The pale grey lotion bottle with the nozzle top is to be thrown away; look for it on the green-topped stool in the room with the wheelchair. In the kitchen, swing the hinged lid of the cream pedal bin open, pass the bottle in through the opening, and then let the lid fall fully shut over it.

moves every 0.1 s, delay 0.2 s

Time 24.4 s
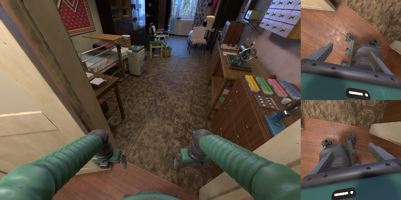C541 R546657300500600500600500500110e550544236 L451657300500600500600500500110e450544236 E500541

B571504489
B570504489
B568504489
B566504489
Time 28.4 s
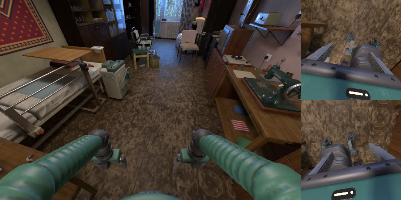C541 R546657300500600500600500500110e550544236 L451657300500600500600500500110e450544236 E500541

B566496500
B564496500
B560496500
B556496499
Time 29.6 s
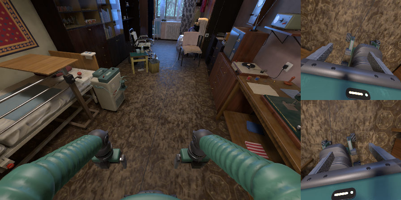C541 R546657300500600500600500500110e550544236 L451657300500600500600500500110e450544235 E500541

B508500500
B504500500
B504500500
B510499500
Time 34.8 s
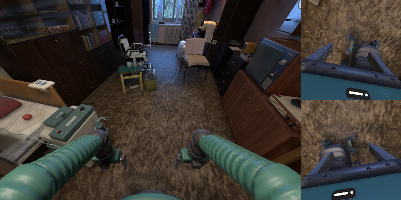C541 R546657300500600500600500500110e550544236 L451657300500600500600500500110e450544236 E500541

B542500501
B545500501
B549500500
B553501500
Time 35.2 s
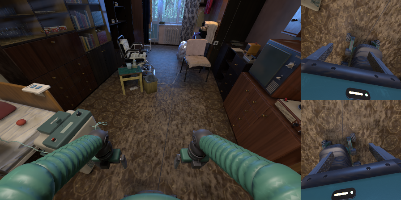C541 R546657300500600500600500500110e550544236 L451657300500600500600500500110e450544236 E500541

B556501501
B558500501
B561500501
B564500501
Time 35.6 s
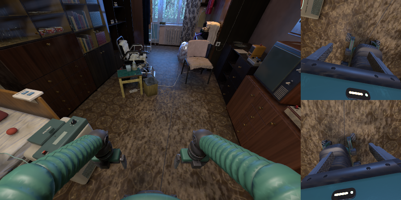C541 R546657300500600500600500500110e550544236 L451657300500600500600500500110e450544236 E500541

B566500501
B568500500
B570500500
B571500501
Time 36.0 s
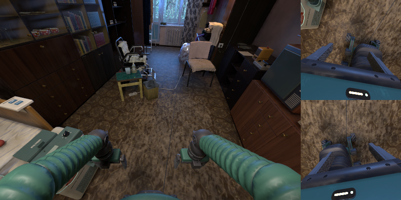C541 R546657300500600500600500500110e550544236 L451657300500600500600500500110e450544236 E500541

B572500501
B573501501
B574501501
B575500501
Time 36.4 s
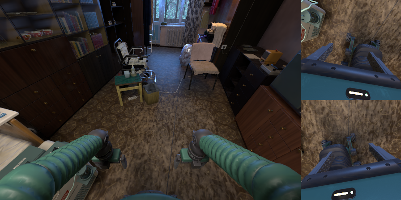C541 R546657300500600500600500500110e550544236 L451657300500600500600500500110e450544236 E500541

B575500501
B575500501
B574500501
B574500501
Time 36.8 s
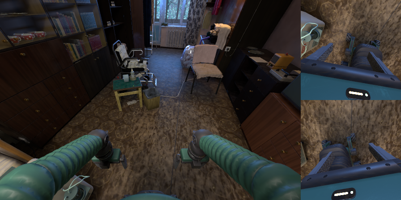C541 R546657300500600500600500500110e550544236 L451657300500600500600500500110e450544236 E500541

B573500501
B572500501
B570501501
B569501500
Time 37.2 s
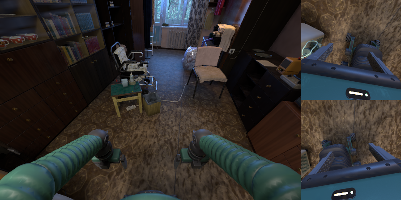C541 R546657300500600500600500500110e550544236 L451657300500600500600500500110e450544236 E500541

B567500500
B565500501
B562500501
B559500501
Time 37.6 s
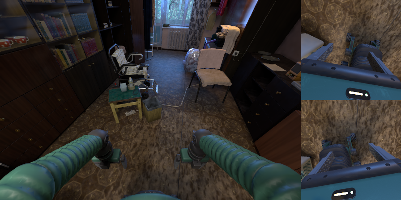C541 R546657300500600500600500500110e550544236 L451657300500600500600500500110e450544236 E500541

B557500501
B554500501
B551500500
B547500500
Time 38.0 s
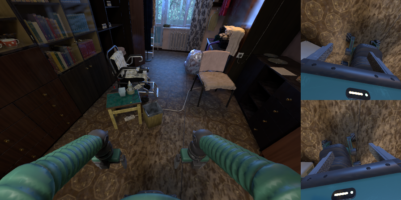C541 R546657300500600500600500500110e550544236 L451657300500600500600500500110e450544236 E500541

B544500501
B540500501
B536500500
B532500500
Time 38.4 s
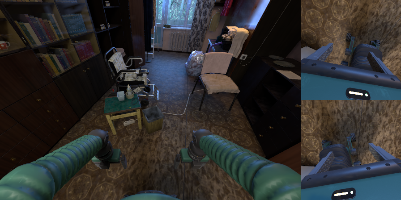C541 R546657300500600500600500500110e550544236 L451657300500600500600500500110e450544236 E500541

B528501500
B524501500
B519500500
B515500501
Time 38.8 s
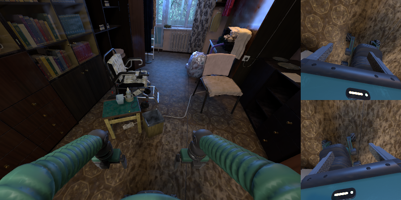C541 R546657300500600500600500500110e550544236 L451657300500600500600500500110e450544236 E500541

B511500501
B506500500
B503500500
B506501500
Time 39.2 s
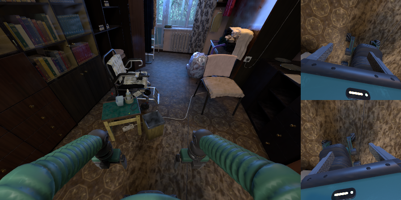C541 R546657300500600500600500500110e550544236 L451657300500600500600500500110e450544236 E500541

B513503499
B521505499
B529507499
B537508499
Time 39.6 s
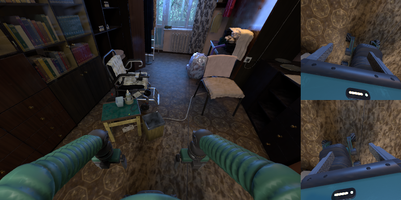C541 R546657301500600500600500500110e549544237 L451657300500600500600500500110e450544237 E500541

B544510499
B550511498
B556512498
B560513498
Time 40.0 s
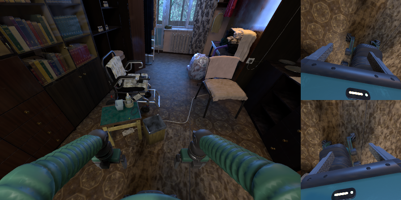C541 R546657301500600500600500500110e550544237 L451657300500600500600500500110e450544237 E500541

B563515498
B566515498
B568515498
B568515498
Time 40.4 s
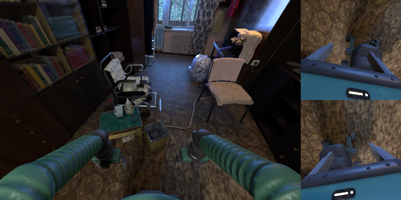C541 R546657300500600500600500500110e549544236 L451657300500600500600500500110e450544236 E500541

B567515497
B566515497
B564514498
B560514499
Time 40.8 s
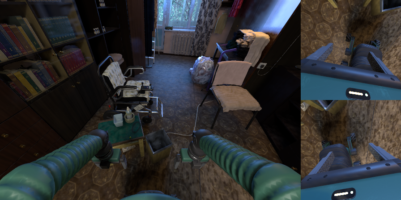C541 R546657300500600500600500500110e550544236 L451657300500600500600500500110e450544236 E500541

B555513498
B550511498
B544509499
B536508499
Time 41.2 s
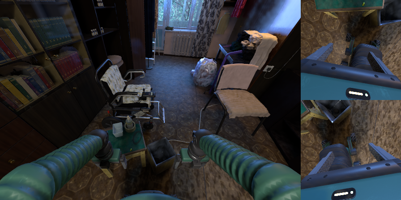C541 R546657300500600500600500500110e550544236 L451657300500600500600500500110e450544235 E500541

B529507499
B522505499
B513503499
B505501500
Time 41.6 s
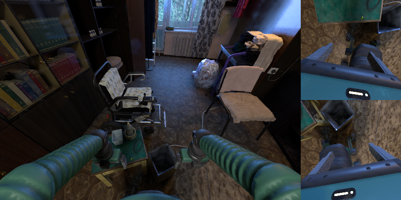C541 R546657300500600500600500500110e550544235 L451657300500600500600500500110e450544235 E500541

hold
hold
hold
hold
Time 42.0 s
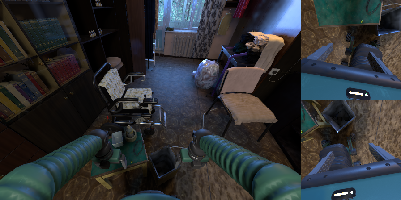C541 R546657300500600500600500500110e550544236 L451657300500600500600500500110e450544236 E500541

hold
hold
L500501511500500500478
L501505525
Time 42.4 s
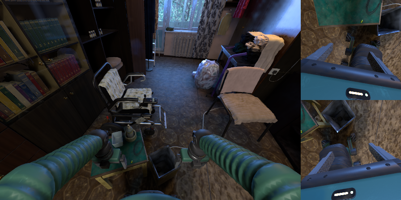C541 R546657300500600500600500500110e550544236 L451657300500600500600500500110e450544236 E500541

L501509540
L501510549
L501511554
L501512556
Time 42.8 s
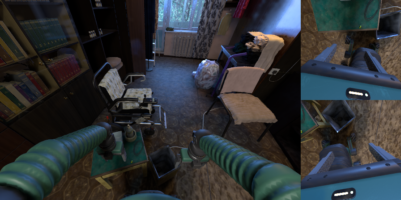C541 R546657300500600500600500500110e550544236 L452660312500600499600500500088e450545247 E500541

L501512556
L501511556
L502511556
L502511556
